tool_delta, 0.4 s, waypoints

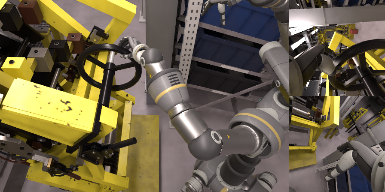R 268 559 824, 0 100 0, -68 0 73, 81, tips 13 -10 103, 18 89 104, 3 90 105, -11 90 102, -24 88 86. L -88 629 705, -75 60 28, -19 21 -96, 19, tips 12 -23 104, 16 -54 105, 2 -56 105, -11 -56 102, -24 -51 92. Camera 2166, -1 79 61, 100 1 0

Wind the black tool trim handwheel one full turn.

R499499499500500500500 L559503497502468514484t506465483i500520492m501511495r501507498l500499500
